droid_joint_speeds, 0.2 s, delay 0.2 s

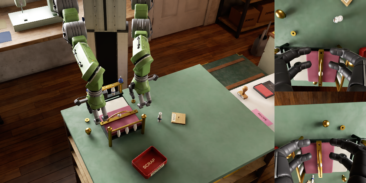R joints -19 30 29 36 140 118 -46, 604 -14 129, -1 0 -100, -91 -42 1, 40, tips 18 -28 131, 18 28 130, -18 28 130, -18 -28 130. L joints -2 -9 60 53 48 -131 -105, 513 182 129, -1 0 -100, 90 43 -1, 40, tips 18 28 131, 18 -28 130, -18 -28 130, -18 28 131. Torso joints 842. Base. Camera 1485 98 1117, -72 5 -69, 4 100 3

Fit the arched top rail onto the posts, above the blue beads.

[0.00, 0.08, -0.13, -0.06, 0.07, -0.15, 0.08, 0.68, 0.000, 0.000, 0.000, 0.000, 0.000, 0.000, 0.000, 0.000, 0.000, 0.000, 0.000, 0.000, 0.01, 0.05, -0.10, -0.03, -0.07, 0.12, -0.08, 0.68, 0.000, 0.000, 0.000, 0.000, 0.000, 0.000, 0.000, 0.000, 0.000, 0.000, 0.000, 0.000, 0.000, 0.000, 0.000, 0.00]
